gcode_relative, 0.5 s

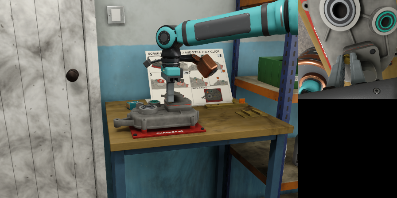R 683 213 116, 1 0 -100, 89 -45 0, 12. Camera -39 819 360, 79 -56 -25, -58 -81 -2

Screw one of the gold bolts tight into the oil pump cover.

G91 G1 X-0.6 Y0.0 Z0.9 A-0.1 B0.1 C-13.7 S0.0
